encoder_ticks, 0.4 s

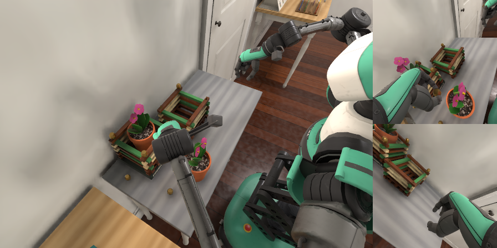R joints 129 67 -98 134 79 -73 57, 443 -149 1004, 0 0 -100, 97 23 0, 15, tips 15 26 124, 15 68 126, 6 43 74, -10 40 66, -22 39 60. L joints 131 91 -101 120 109 -69 8, 439 280 1019, -11 -21 -97, -89 45 1, 7, tips 15 -31 124, 16 -61 125, 6 -44 63, -10 -42 56, -22 -42 51. Torso joints 187. Base. Camera 242 513 1514, 37 -49 -79, -80 -60 0
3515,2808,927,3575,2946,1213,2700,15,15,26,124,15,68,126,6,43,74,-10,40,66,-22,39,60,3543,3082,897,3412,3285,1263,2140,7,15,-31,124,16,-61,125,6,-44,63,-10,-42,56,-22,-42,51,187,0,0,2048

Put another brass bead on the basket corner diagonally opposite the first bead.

3515,2808,927,3574,2945,1214,2700,15,16,26,124,15,68,126,6,43,74,-10,40,65,-21,39,60,3566,2906,843,3381,3252,1354,2271,0,17,-48,118,18,-46,120,6,-45,63,-10,-44,55,-22,-42,51,188,0,0,2048
